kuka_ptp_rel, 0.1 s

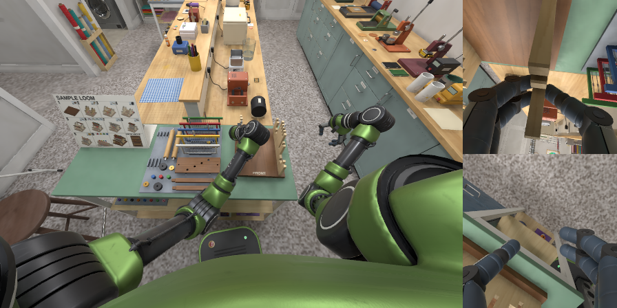R joints 48 22 109 43 -106 120, 477 -554 176, 14 -11 -98, -86 -50 -6, 46, tips 0 -32 146, 12 31 147, -12 31 147. L joints -47 26 93 -51 -104 -62, 581 -145 166, 58 -23 -78, 27 96 -8, 5, tips 0 11 145, 12 -11 146, -12 -11 147. Torso joints 648. Base. Camera 100 -14 779, 51 -9 -85, -17 -99 0

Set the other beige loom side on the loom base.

L: GRIP(0.0)
